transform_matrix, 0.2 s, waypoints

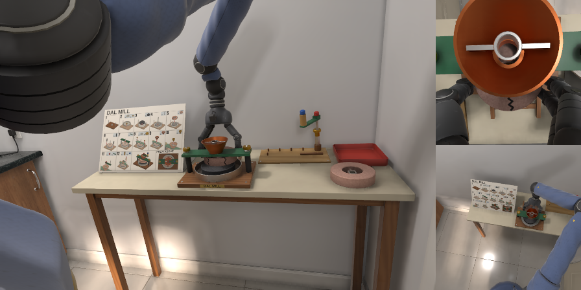R 594 -728 79, -13 13 -98, 78 63 -2, 120, tips 0 -73 178, 15 72 178, -15 67 179. Base. Camera -239 -252 428, 83 -46 -32, -52 -85 -12
matrix: -0.615 0.777 -0.132 0.594 0.767 0.629 0.129 -0.728 0.183 -0.022 -0.983 0.079; gripper: 0.120; thumb: 0.000 -0.073 0.178; index: 0.015 0.072 0.178; middle: -0.015 0.067 0.179
base: 0.000 0.000 0.000

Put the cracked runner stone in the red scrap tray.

matrix: -0.617 0.777 -0.128 0.612 0.766 0.629 0.133 -0.747 0.184 -0.016 -0.983 0.079; gripper: 0.106; thumb: 0.000 -0.039 0.178; index: 0.015 0.041 0.178; middle: -0.015 0.041 0.178
